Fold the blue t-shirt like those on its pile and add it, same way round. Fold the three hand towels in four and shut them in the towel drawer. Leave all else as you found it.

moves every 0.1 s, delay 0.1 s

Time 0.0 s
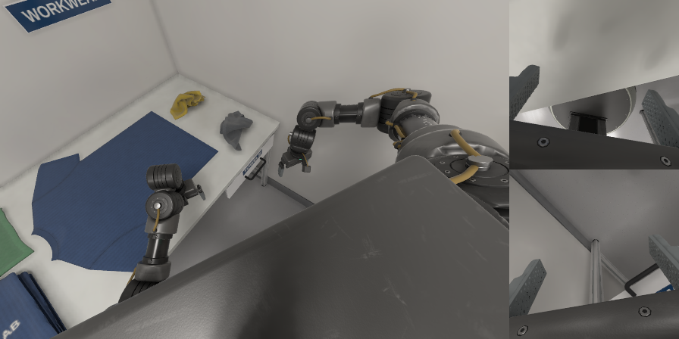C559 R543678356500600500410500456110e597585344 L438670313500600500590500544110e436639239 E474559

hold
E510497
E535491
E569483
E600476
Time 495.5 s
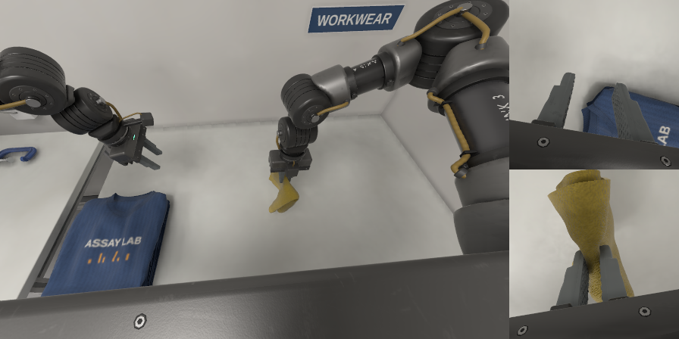C555 R526631330500600500600500509013e580534334 L428614337525596516510514401041e365528289 E495555

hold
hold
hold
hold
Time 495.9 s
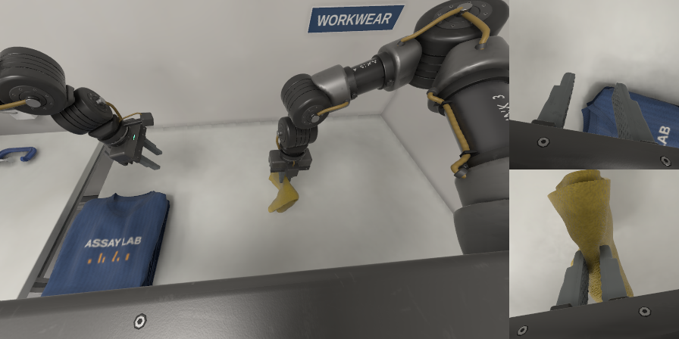C555 R526631330500600500600500509013e580534334 L428614337525596516510514401041e365528289 E495555

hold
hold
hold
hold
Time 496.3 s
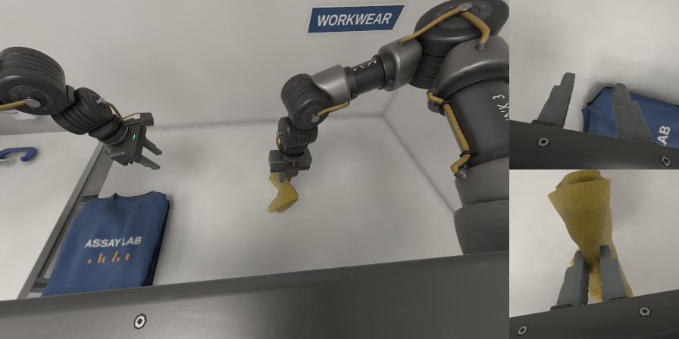C555 R526631330500600500600500509013e580534334 L428614337525596516510514401041e365528289 E495555

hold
B498500500
B490500500
B476500500
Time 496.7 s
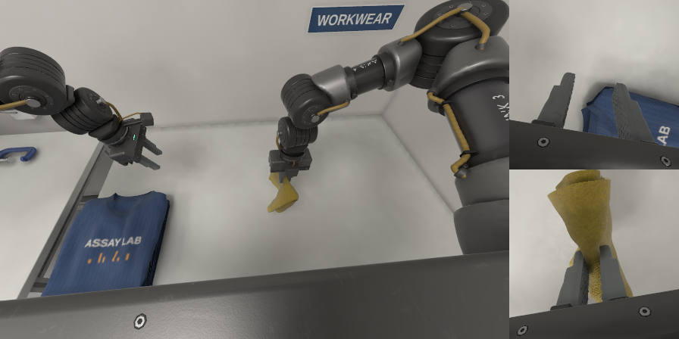C555 R526631330500600500600500509013e580534334 L428614337525596516510514401041e365528289 E495555

B461500499
B449500499
B441500499
B437500500
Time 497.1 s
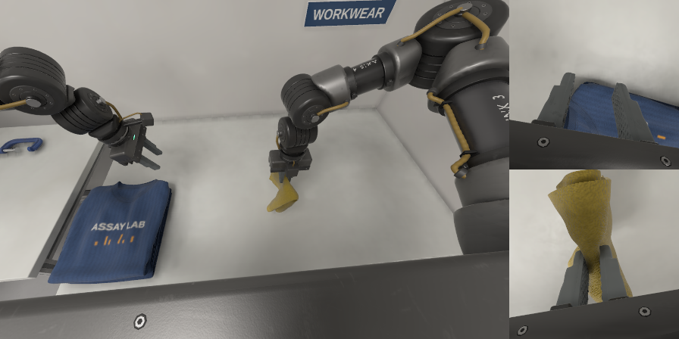C555 R526631330500600500600500509013e580534337 L428614337525596516510514401041e365528292 E495555

B439500499
B444500499
B454500499
B467500500
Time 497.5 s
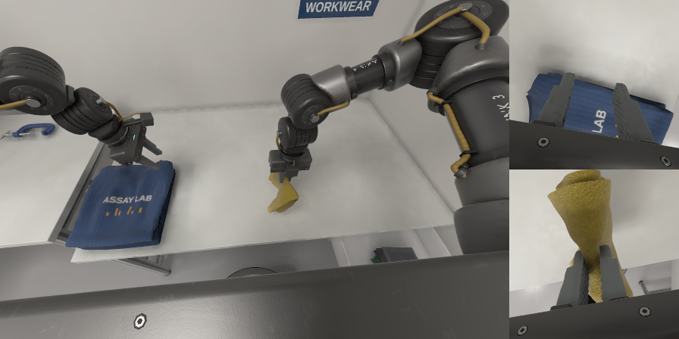C555 R526631330500600500600500509013e580534335 L428614337525596516510514402041e365528290 E495555

B484500500
hold
hold
hold
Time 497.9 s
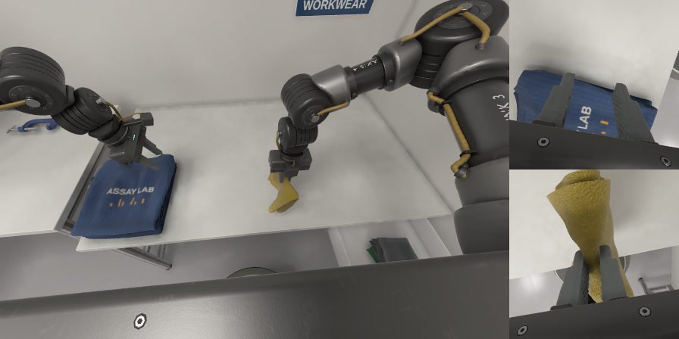C555 R526631330500600500600500509013e580534334 L428614337525596516510514402041e365528289 E495555

hold
hold
hold
hold
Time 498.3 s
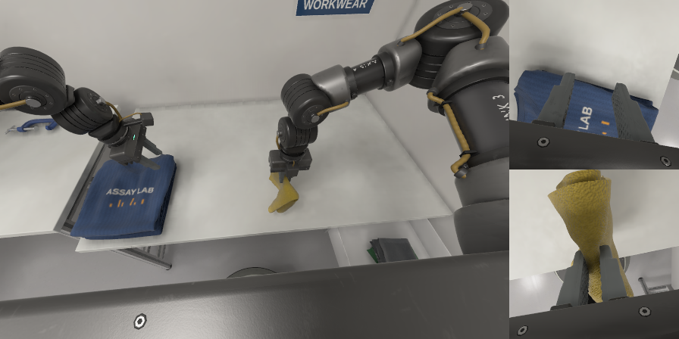C555 R526631330500600500600500509013e580534335 L428614337525596516510514402041e365528290 E495555

hold
hold
hold
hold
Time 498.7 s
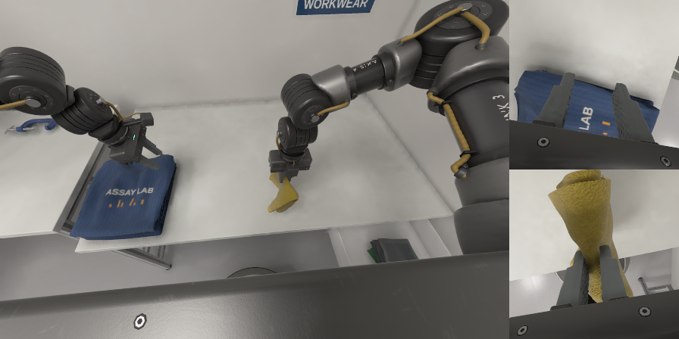C555 R526631330500600500600500509013e580534334 L428614337525596516510514401041e365528289 E495555

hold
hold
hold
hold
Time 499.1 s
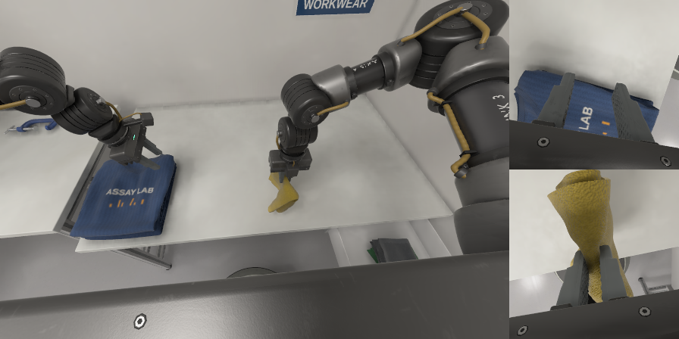C555 R526631330500600500600500509013e580534334 L428614337525596516510514401041e365528289 E495555

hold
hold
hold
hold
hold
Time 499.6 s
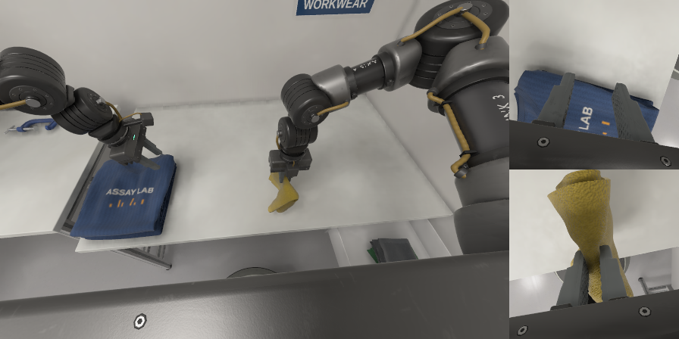C555 R526631330500600500600500509013e580534334 L428614337525596516510514401041e365528289 E495555

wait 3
R501500500
R508500500
R517500499
R524500498
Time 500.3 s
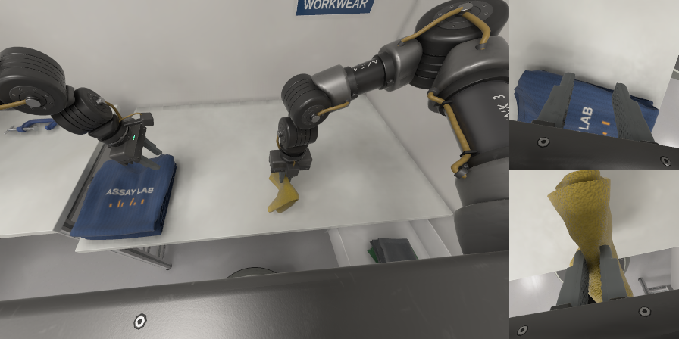C555 R528631330500600500600500509013e583534334 L428614337525596516510514401041e365528289 E495555

R527500498
R529500497500499500500
R531500496
R535500495
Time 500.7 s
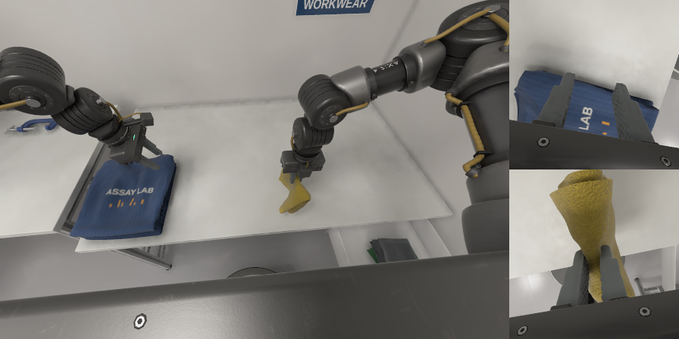C555 R538631329500600500600500510013e593535331 L428614337525596516510514401041e365528289 E495555

R540500494
R545500492e542498482
R550500490e546498477
R553500489
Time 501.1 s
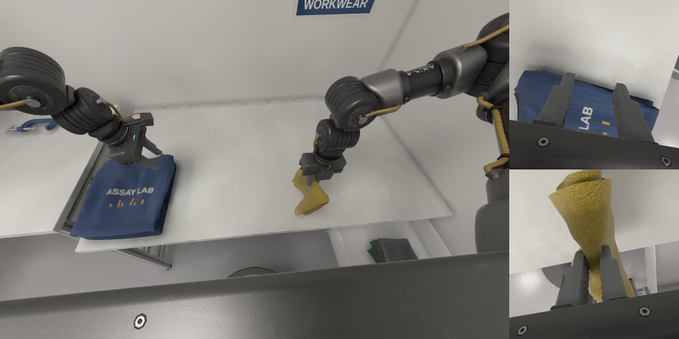C555 R553632327500600500600500510013e609534325 L428614337525596516510514401041e365528289 E495555

R555500487
R556500485
R555500484
R553500483
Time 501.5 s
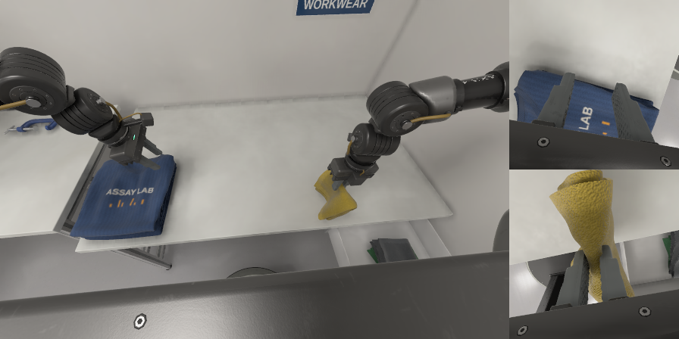C555 R573632322499600500600501510013e630537311 L428614337525596516510514401041e365528289 E495555

R550500482e542505454
R544501481
R539501479
R534502476
